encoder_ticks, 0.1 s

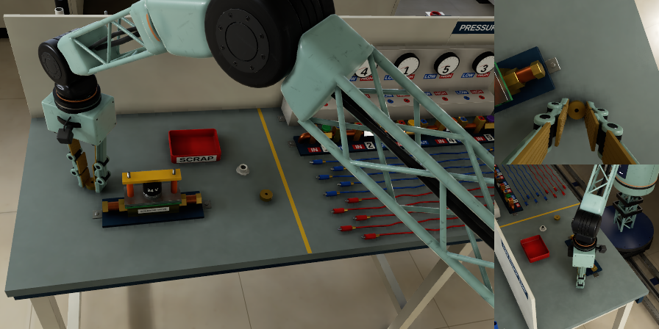R joints -41 64 61 0 54 -108, 790 672 27, 0 1 -100, 50 86 1, 30. Torso joints 157. Camera 5 567 876, 66 -23 -71, -21 -97 12
1577,2782,2746,2051,2661,814,30,157

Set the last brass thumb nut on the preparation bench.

1577,2783,2746,2051,2661,813,46,157
